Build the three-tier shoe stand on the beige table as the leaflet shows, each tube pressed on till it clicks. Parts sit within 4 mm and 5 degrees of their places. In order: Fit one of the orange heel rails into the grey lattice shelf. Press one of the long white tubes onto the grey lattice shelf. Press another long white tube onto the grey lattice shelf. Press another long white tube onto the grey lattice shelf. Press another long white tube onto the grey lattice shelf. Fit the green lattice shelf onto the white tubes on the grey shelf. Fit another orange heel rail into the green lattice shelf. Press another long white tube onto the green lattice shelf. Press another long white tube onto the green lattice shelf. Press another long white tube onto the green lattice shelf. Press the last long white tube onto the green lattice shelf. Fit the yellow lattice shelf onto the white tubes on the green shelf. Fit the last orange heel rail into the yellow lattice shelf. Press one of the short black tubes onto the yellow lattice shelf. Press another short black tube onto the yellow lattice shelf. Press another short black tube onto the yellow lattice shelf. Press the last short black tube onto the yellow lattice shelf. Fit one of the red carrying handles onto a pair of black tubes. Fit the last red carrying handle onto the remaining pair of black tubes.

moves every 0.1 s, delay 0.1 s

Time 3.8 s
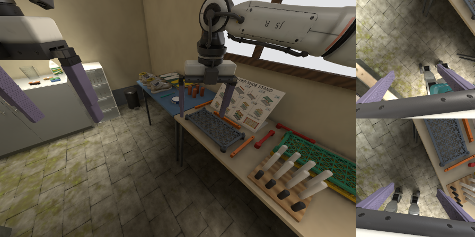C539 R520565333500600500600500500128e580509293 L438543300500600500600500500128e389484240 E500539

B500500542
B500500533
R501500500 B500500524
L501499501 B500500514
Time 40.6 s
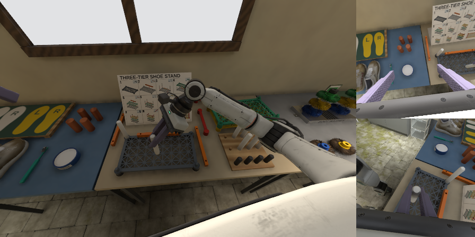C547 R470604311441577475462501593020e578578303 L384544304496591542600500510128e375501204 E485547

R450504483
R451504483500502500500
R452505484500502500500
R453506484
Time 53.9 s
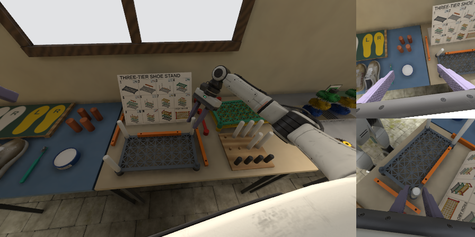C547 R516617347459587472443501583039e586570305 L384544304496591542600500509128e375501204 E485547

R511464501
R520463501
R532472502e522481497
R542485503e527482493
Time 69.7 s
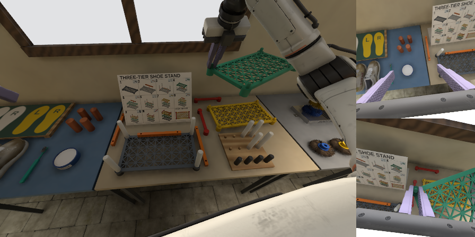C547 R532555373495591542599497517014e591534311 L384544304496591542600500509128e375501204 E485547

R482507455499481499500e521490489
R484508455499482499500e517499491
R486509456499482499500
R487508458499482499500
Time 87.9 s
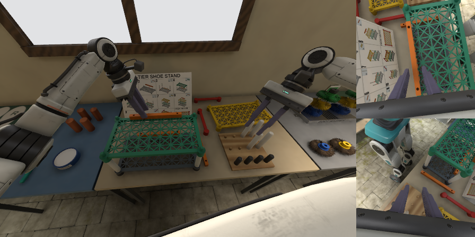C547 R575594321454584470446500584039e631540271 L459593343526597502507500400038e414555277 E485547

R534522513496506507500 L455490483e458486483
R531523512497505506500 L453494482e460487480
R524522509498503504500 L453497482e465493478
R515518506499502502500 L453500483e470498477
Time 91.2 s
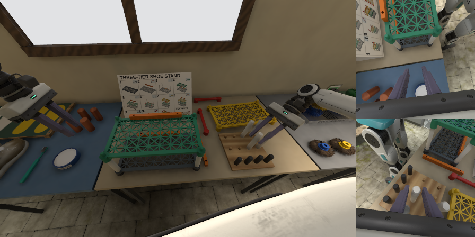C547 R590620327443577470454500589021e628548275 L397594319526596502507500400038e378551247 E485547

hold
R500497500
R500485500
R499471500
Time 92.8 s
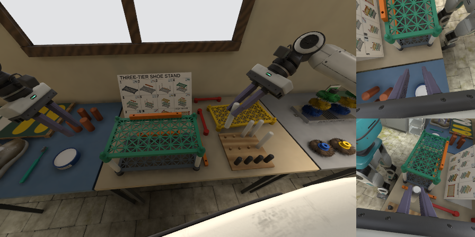C547 R544579332439577481471500596020e624545283 L397594319526597502507500400038e378551246 E485547

R448490506500506501500e483505523
R448490506500507501500
R449490506500507500500
R449490505500506500500
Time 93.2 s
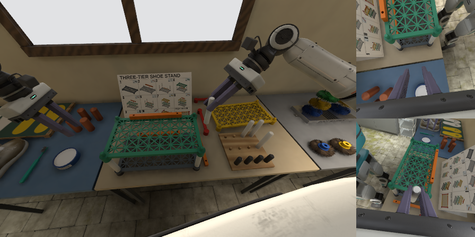C547 R524575333437577486479500598020e618546291 L397594319526597502507500400038e378551246 E485547

R449490505500506501500
R449490505500506501500
R449490506500506501500
R449490506501507500500e465493523
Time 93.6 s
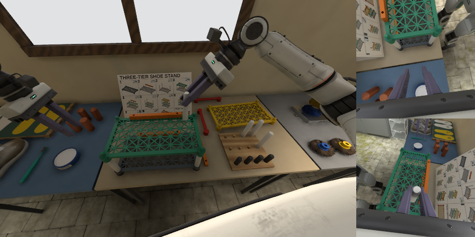C547 R498570336436576492489501599020e600548306 L397594319526597502507500400038e378551247 E485547

R448490506501507500500e463492521
R449490506500506501500e461492519
R449490506500506501500
R449490506501506500500
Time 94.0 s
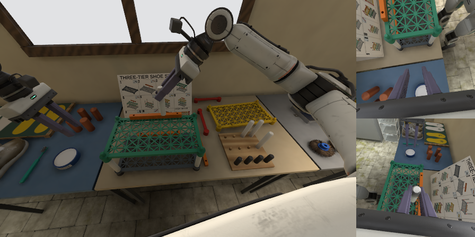C547 R478566338436577498497501600020e587544312 L397594319526597502507500400038e378551247 E485547

R449490505501506500500
R450491505500507501500
R450493506500507501500
R450495506501506500500
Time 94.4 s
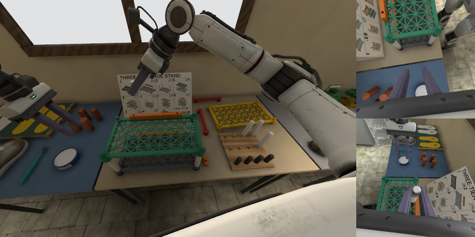C547 R452561340436577504508501600020e562539318 L397594319526597502507500400038e378551247 E485547

R451499506501506500500e456489499
R454505506500506501500e460493497
R459515505500505501500e464500495
R465524505501505501500e470506494
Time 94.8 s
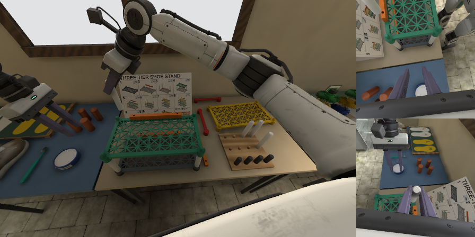C547 R431564342437577510516501599020e543536316 L397595319526597502507500400038e378552246 E485547

R477528504
R490527502
R498517501
hold
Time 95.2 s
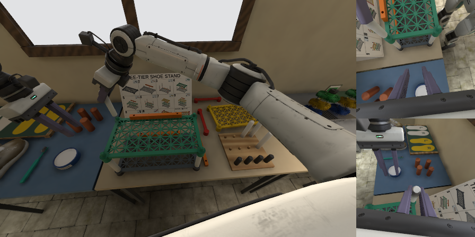C547 R424574343436576512519500598020e538541314 L397595319526597502507500400038e378551246 E485547

R501501500
hold
hold
R502502500
R503505500500501499500
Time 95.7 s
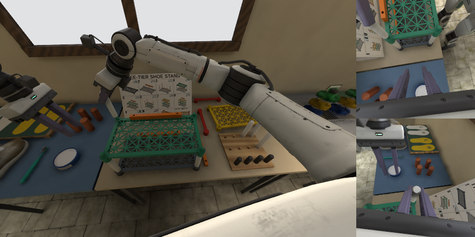C547 R425575343436576512519500598020e538541314 L397595319526596502507500400038e378551246 E485547

R502509500
R501513500
R500518500
R500522500
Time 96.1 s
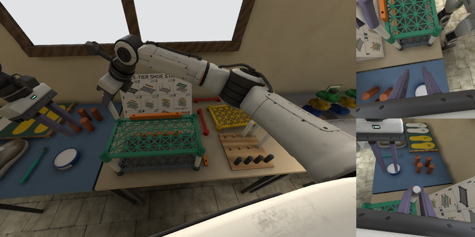C547 R425580343437576513520500598020e539544315 L397595319526596502507500400038e378551246 E485547

R500522500
R500529500
R500530501
R502527500
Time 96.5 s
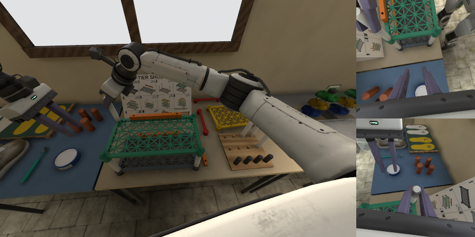C546 R425581344434574513519500598021e539546315 L397594320526597502507500400038e377552247 E485547

R501513500
R501498500
R501495500e495488500
hold
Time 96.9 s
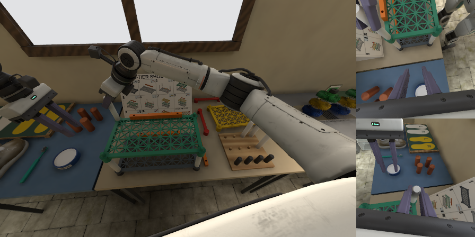C547 R425580343435575513519500598021e540545314 L398595319526596501507500400038e378551246 E485547

hold
hold
R501499500
R501499500499500498519
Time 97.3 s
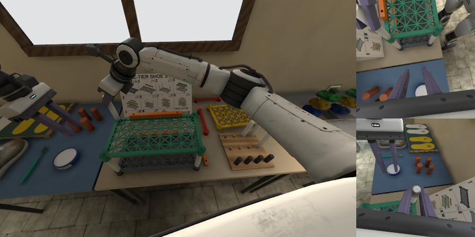C547 R425579343436575513519500598020e540543315 L397594319526596502507500400038e378551246 E485547

R502502500
R501506499
hold
hold
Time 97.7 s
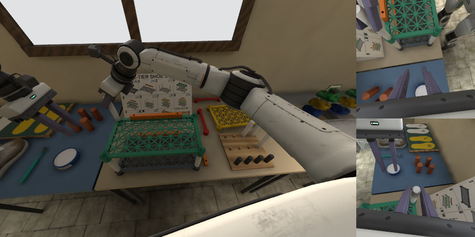C547 R425581343436576512519500598039e539544315 L397594319526596502507500400038e378551246 E485547

hold
R500501500 L500500500
hold
hold
hold
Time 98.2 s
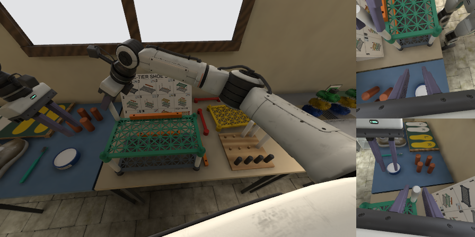C547 R425581343437577512519500598039e539544315 L398594319526596502507500400038e378551247 E485547

R511495497
R524492493
R537495489
R545502486500499500500
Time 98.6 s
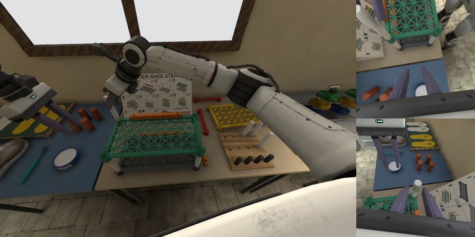C547 R435579340437577513520500598039e549544317 L398594319526596502507500400038e378551247 E485547

R548505485
R549507484e551505498
R549508484
R550509484
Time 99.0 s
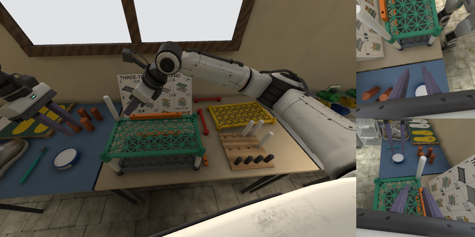C547 R457581334437576513519499598039e572547316 L398594319526596502507500400038e378551247 E485547

R550508485
R550509486
R550509488
R550509490
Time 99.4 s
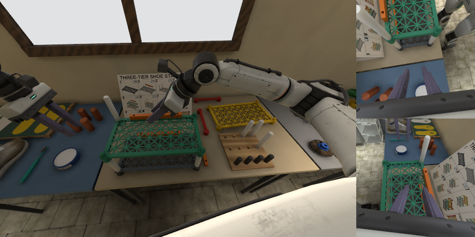C547 R479585328437576513519500598039e594550309 L398594319526596502507500400038e378551246 E485547

R551509492
R551509494
R551509497499499500500
R551508499
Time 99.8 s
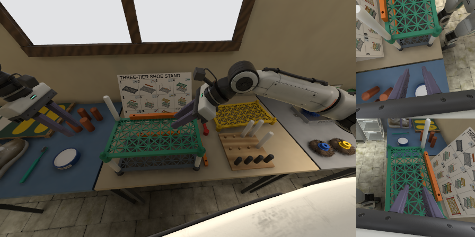C547 R502589325436576512519500598039e615549294 L398594319526596502507500400038e378551247 E485547

R551508501
R551509503
R551509506500499499500
R550508508
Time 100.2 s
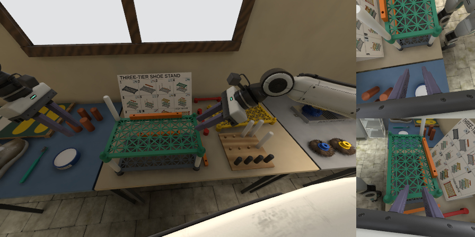C547 R524592327437576511518500598039e629542276 L398594319526596502507500400038e378551247 E485547

R550508510
R549508513
R549509515
R548509516
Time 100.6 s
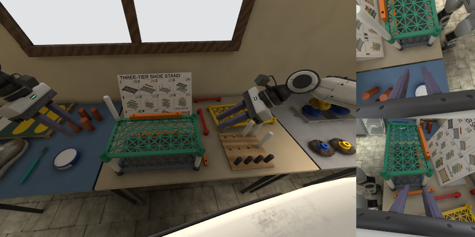C547 R546596333437576511518500598039e634536265 L398594319526596502507500400038e378551247 E485547

R548509517
R547509517
R546509517
R546509517
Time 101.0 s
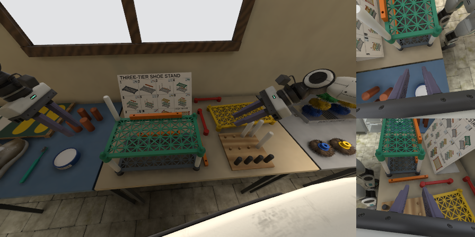C547 R567600340436576511517500598039e634535263 L398594319526596502507500400038e378551246 E485547

R544510516
R540511515
R532512512
R523512508
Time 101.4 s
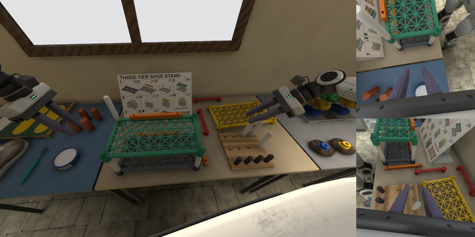C547 R584604346436576511517500598039e633537265 L398594319526596502507500400038e378551246 E485547

R512508504
hold
hold
R500500500
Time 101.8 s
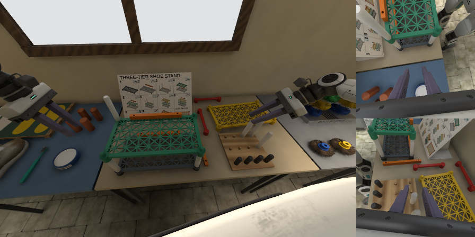C547 R588606348437577511517500598039e633539267 L397594319526596502507500400038e378551247 E485547

R500502500500499500500
R500514500
R500528500500500500500
R500532500
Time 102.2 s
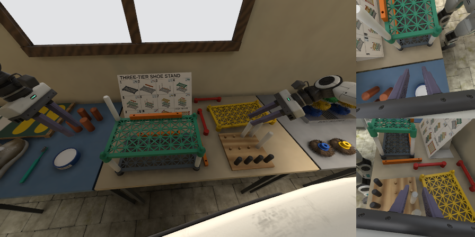C547 R588612348437577510516500599039e632541269 L398594319526596502507500400038e378551247 E485547

R500528500
R500517500
hold
hold
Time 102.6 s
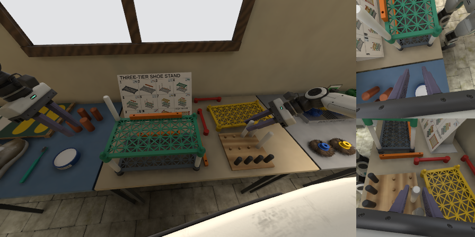C547 R588620348437577511517500599039e631543270 L398594319526596502507500400038e378551247 E485547

hold
hold
R500500500501500500460
hold
hold
